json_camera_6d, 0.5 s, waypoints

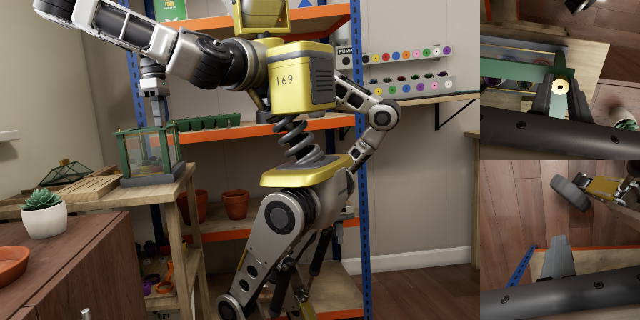R 352 284 1147, 10 99 2, -98 10 -19, 0. L -228 -108 930, 10 98 16, -7 17 -98, 21. Base. Camera 1033, -10 -98 -17
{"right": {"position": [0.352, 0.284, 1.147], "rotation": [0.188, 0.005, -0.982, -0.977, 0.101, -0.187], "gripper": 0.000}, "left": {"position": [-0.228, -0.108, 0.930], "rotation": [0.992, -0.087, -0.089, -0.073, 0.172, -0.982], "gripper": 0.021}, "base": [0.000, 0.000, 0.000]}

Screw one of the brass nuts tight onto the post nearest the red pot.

{"right": {"position": [0.353, 0.284, 1.148], "rotation": [0.188, 0.005, -0.982, -0.977, 0.101, -0.186], "gripper": 0.000}, "left": {"position": [-0.228, -0.107, 0.930], "rotation": [0.403, 0.110, -0.908, -0.910, 0.152, -0.386], "gripper": 0.015}, "base": [0.000, 0.000, 0.000]}
